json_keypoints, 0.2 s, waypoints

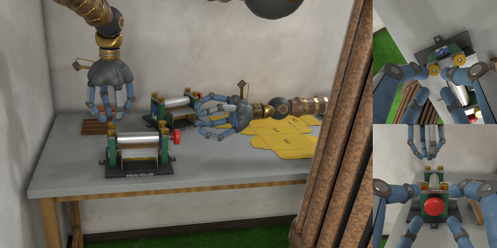R 424 212 158, 17 98 -12, 68 -21 -70, 68, tips 0 -44 179, 43 0 178, 0 44 179, -43 0 178. L 445 510 189, 0 0 -100, 98 19 0, 34, tips 0 27 179, 27 0 179, 0 -27 179, -27 0 179. Base. Camera -489 649 594, 84 -35 -41, -36 -93 6
{"right": {"points": [403.1, 94.5, 171.8, 393.9, 221.0, 188.6, 454.2, 202.7, 126.8], "thumb": [0.0, -44.0, 178.8], "index": [43.5, -0.1, 178.5], "middle": [0.2, 43.9, 178.8], "ring": [-43.2, -0.4, 178.4]}, "left": {"points": [444.7, 509.3, 308.7, 471.4, 514.7, 188.8, 418.7, 504.3, 188.7], "thumb": [0.0, 26.6, 178.6], "index": [27.0, 0.1, 178.5], "middle": [-0.3, -26.8, 178.8], "ring": [-26.6, 0.1, 178.6]}, "base": [0.0, 0.0, 0.000]}

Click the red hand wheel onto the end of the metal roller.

{"right": {"points": [403.2, 89.6, 183.5, 393.5, 215.9, 201.1, 454.0, 198.2, 139.0], "thumb": [0.0, -44.1, 178.8], "index": [43.6, -0.1, 178.1], "middle": [0.3, 44.1, 178.9], "ring": [-43.5, -0.4, 178.5]}, "left": {"points": [445.1, 509.6, 308.4, 471.6, 515.0, 188.5, 419.1, 504.7, 188.4], "thumb": [0.0, 26.5, 178.8], "index": [26.8, 0.2, 178.6], "middle": [0.0, -27.2, 178.9], "ring": [-26.4, 0.6, 178.6]}}
